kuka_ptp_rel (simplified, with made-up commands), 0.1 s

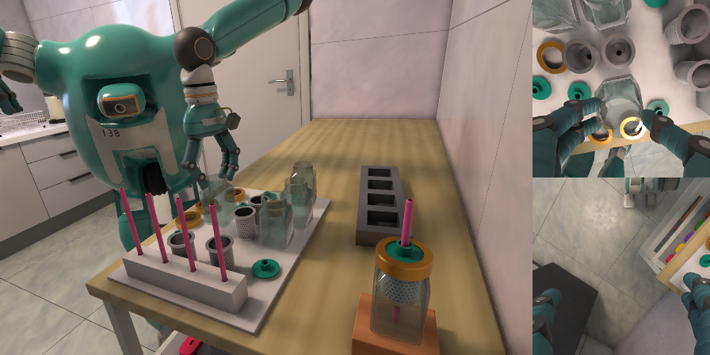R joints 133 75 -99 115 120 -84 -29, 395 -193 303, 0 0 -100, 0 100 0, 126, tips 0 -75 146, 12 74 147, -12 74 147. L joints 111 67 -102 113 -80 67 10, 434 195 129, 1 0 -100, 57 -82 1, 39, tips 0 28 145, 12 -28 147, -12 -28 147. Torso joints 467. Base. Camera 981 178 337, -90 20 -38, 25 96 -8

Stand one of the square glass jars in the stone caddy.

R: PTP_REL {A1 0.10, A2 0.06, A3 0.04, A4 0.03, A5 0.02, A6 -0.05, A7 0.03}
L: PTP_REL {A1 3.39, A2 2.76, A3 -0.69, A4 1.90, A5 2.40, A6 1.44, A7 -0.92}
L: GRIP(24.6)
